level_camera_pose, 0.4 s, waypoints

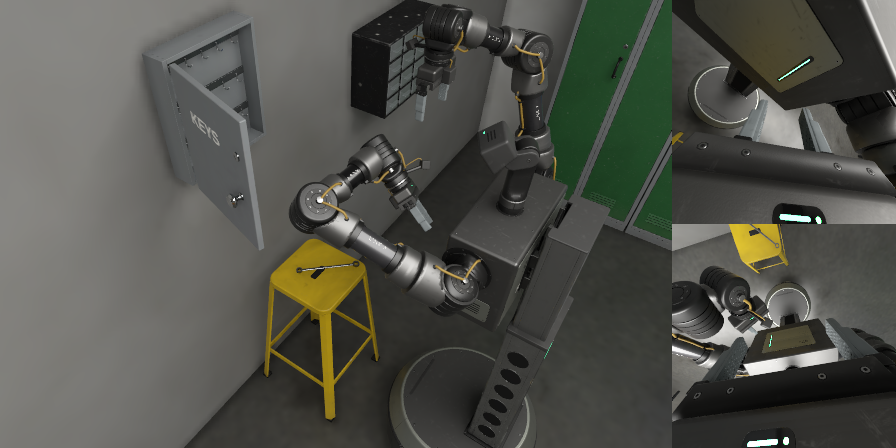R 238 707 1161, 0 100 0, 59 0 81, 110. L 240 980 1016, 58 67 -47, -22 -42 -88, 45. Camera 2110, 0 70 72, 100 0 0
R560677540500600500559500581110 L560745504558567453478458412045

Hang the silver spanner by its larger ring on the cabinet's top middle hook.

R559677540 L546778526544585472497470405045
